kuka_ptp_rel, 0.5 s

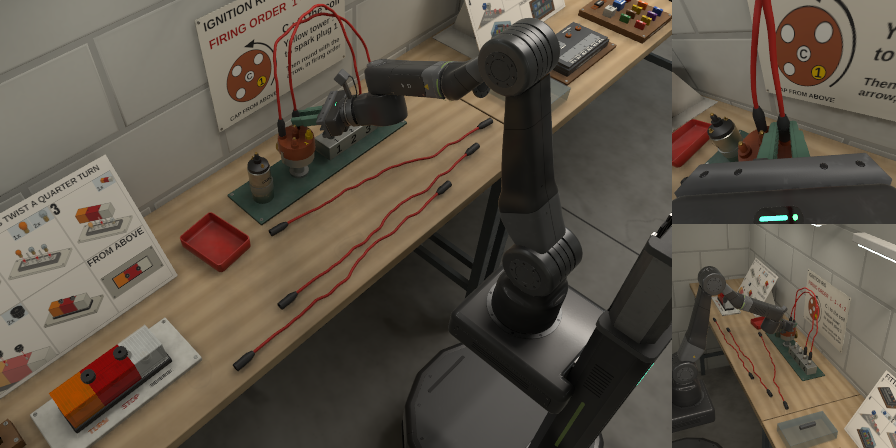R joints 0 27 88 94 28 -106, 669 105 154, 81 46 -35, 50 -87 1, 15. Torso joints 386. Base. Camera -219 813 1118, 47 -43 -77, -70 -72 -3

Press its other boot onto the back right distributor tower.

PTP_REL {A1 -0.58, A2 -1.49, A3 -0.67, A4 -4.01, A5 -0.48, A6 4.77}
GRIP(0.2)
